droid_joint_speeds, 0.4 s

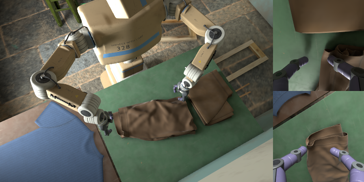R joints 122 42 -115 95 -73 24 -6, 439 -300 160, 7 16 -98, -86 51 2, 48, tips 0 -33 146, 0 32 147. L joints 100 17 -113 87 -65 10 -20, 427 159 19, 0 -8 -100, 100 -1 0, 40, tips 0 27 146, 0 -29 147. Torso joints 448. Base. Camera 635 -255 1159, -29 15 -94, 44 90 1

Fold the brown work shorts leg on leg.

[-0.22, -0.09, 0.08, -0.07, 0.01, -0.11, 0.67, 0.62, 0.000, 0.000, 0.000, 0.000, 0.000, 0.000, 0.06, 0.02, 0.04, 0.05, -0.06, 0.04, 0.05, 0.48, 0.000, 0.025, -0.001, 0.000, 0.000, 0.000, 0.000, 0.000, 0.000, 0.000]
